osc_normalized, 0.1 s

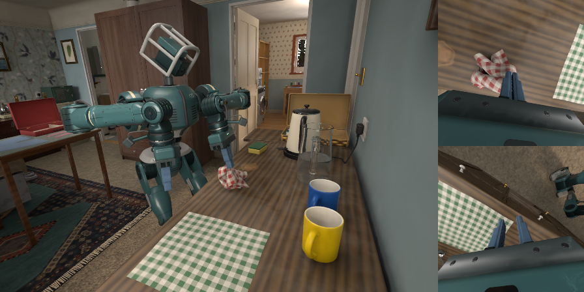R 530 -313 108, 1 0 -100, -94 35 -1, 25. L 539 -75 97, 25 11 -96, 42 -91 0, 1. Base. Camera 1073 -568 413, -73 61 -32, 65 76 -4

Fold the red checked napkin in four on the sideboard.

[0.000, 0.000, 0.000, 0.000, 0.000, 0.000, 0.55, 0.008, -0.017, -0.023, 0.000, 0.000, 0.000, 1.00, 0.000, 0.000, 0.000]
